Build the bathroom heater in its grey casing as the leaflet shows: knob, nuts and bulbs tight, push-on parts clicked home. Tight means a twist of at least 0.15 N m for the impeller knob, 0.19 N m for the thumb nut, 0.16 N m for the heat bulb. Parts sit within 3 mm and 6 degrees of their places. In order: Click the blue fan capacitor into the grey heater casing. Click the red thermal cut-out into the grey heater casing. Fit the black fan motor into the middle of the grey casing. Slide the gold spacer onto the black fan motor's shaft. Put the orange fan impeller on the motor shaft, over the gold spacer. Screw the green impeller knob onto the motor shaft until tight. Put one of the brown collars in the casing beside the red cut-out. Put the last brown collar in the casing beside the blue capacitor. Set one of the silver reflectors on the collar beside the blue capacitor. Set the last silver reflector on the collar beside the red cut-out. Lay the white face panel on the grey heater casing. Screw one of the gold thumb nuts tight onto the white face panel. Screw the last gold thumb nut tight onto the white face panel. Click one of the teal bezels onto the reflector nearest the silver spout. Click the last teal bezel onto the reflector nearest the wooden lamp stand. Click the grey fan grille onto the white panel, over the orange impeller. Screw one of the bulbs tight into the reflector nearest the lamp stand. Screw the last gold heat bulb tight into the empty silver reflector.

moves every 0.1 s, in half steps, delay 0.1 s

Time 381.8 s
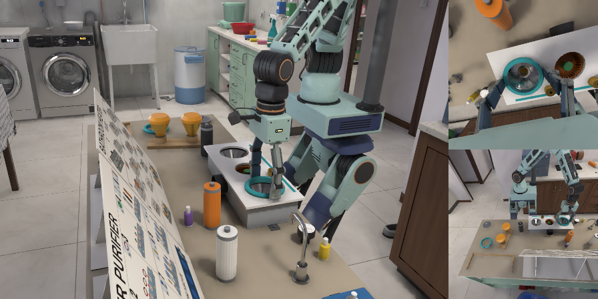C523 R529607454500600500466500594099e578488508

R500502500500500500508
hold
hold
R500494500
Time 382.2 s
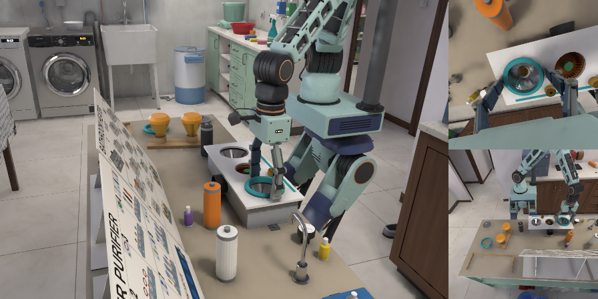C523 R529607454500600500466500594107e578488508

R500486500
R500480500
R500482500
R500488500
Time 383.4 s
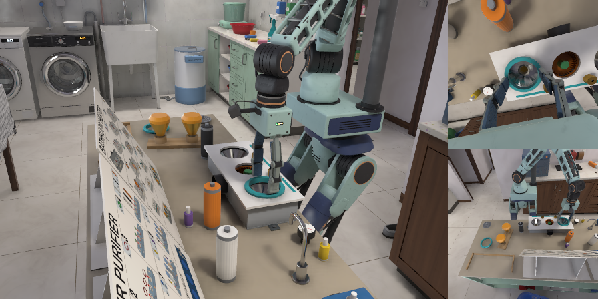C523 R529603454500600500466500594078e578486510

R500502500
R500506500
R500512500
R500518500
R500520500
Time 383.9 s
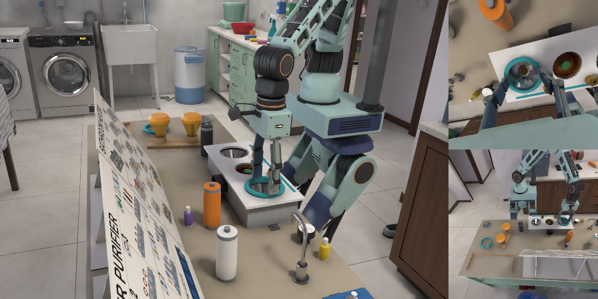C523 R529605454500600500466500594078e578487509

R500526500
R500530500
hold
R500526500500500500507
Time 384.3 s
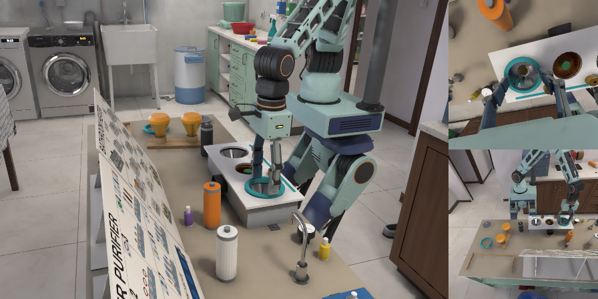C523 R529605454500600500466500594080e578487509

R500516500
R500500500
R500488500
R500482500
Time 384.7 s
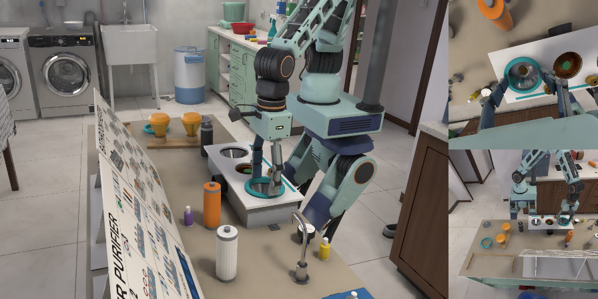C523 R529605454500600500466500594087e578487509

R500486500
hold
hold
R500484500
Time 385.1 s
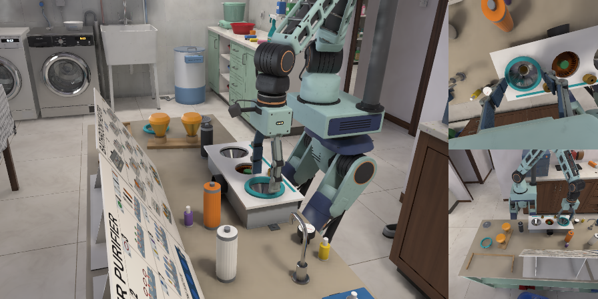C523 R529603454500600500466500594087e578486510

R498462506
R487438520
R476428539501500498523
R457444568e492466544
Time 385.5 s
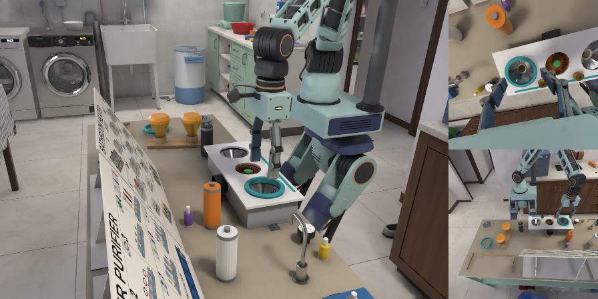C523 R527593457500600499466500594087e579482514

R443472590
R433492602
R430500607
R429500609502500501500
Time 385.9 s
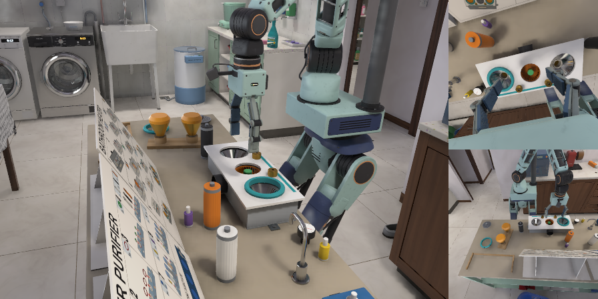C523 R514587477501600499466501594110e575475524

R429500612
R431500608e472492527
R431500608e470498520
R430500610
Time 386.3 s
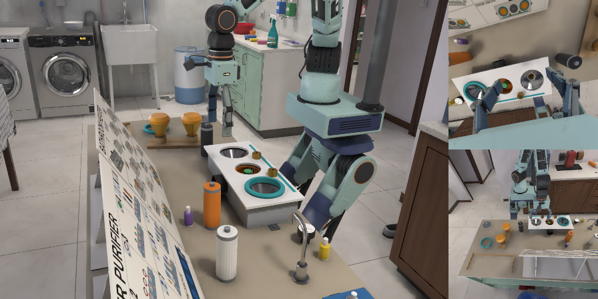C523 R499587501500600499466501594110e568472532

R429500612
R431500608
R429500612
R429500612
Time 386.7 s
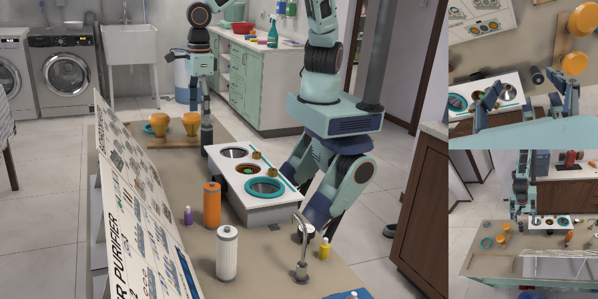C523 R483587525501600499466501594110e559472538

R430500610e447518510
R430500610
R430500610503500502500
R430500610
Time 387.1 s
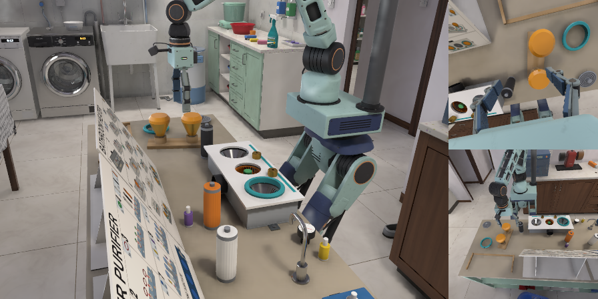C523 R465587552500600499466501594110e543477543

R431500608502500501500
R434504605
R439508599e436538532
R445516586502500501500
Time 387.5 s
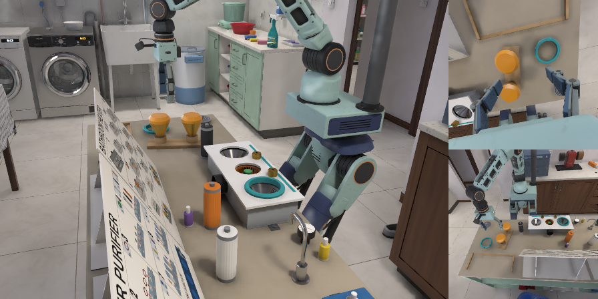C523 R452587573501600499466501594110e531483549

R453528572
R460546563
R466558552
R474572538
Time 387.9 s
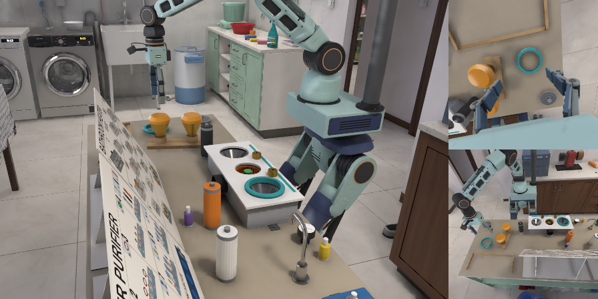C523 R442595588501600500466501594110e518493556

R484580525
R490576513
R495564506e480532500
R499546502e486524495
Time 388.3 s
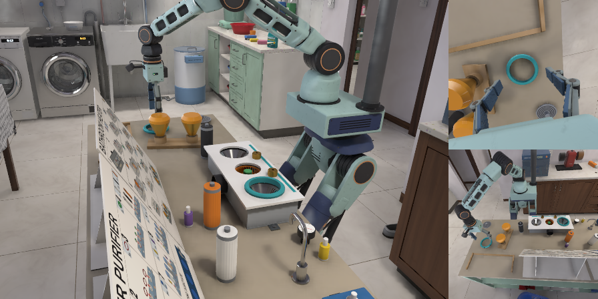C523 R439612594501600500466500594110e510502560

R500528500
R500512500
R501506498
R501502498500498500500
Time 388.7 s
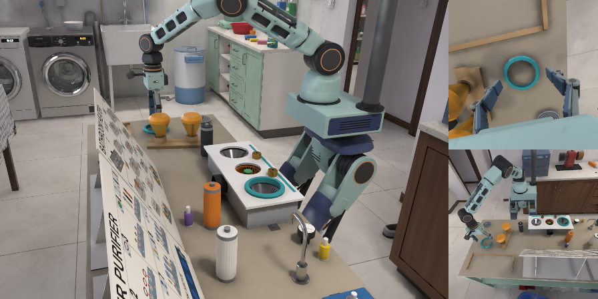C523 R438617594500600500466500594110e508506560

hold
hold
R500506497
R499514494
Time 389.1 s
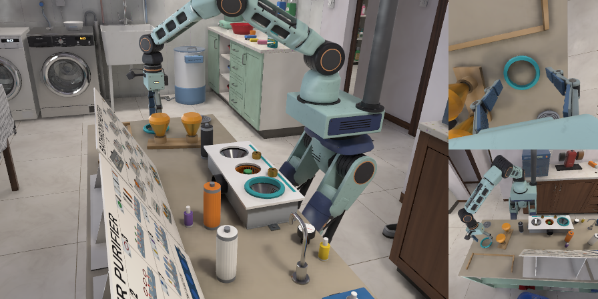C523 R439617594500600500465500594110e508506560

R499524494
R500528497
R500522500
R502512501
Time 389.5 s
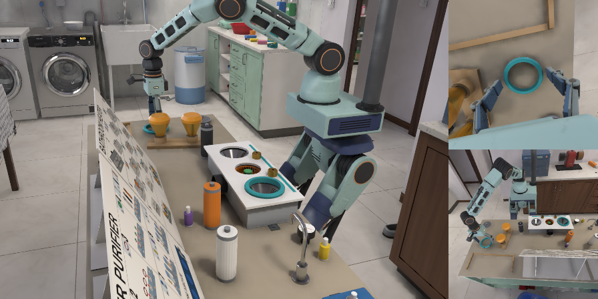C523 R439623593500600500465500594110e507508560

R502506501
R500502500
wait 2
R500500500500500500482
hold
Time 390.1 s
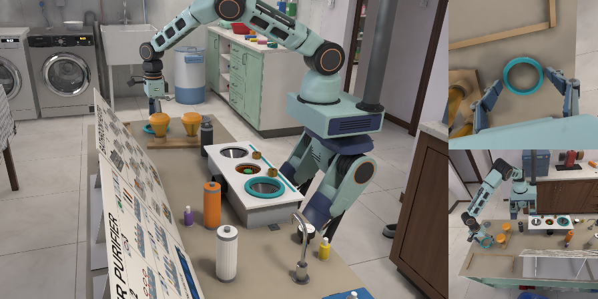C523 R439624593500600500465500594110e507509560

hold
hold
hold
hold
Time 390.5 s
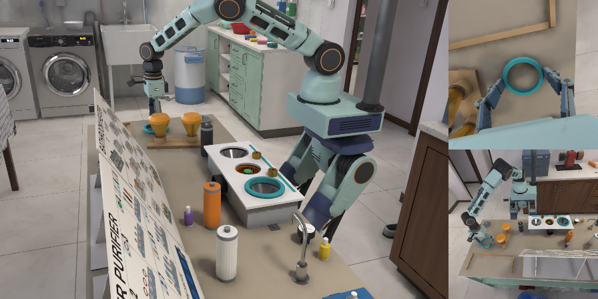C523 R439624593500600500465500594099e507509560

R500490500500500500492
R500474500
R500448500
R500418500
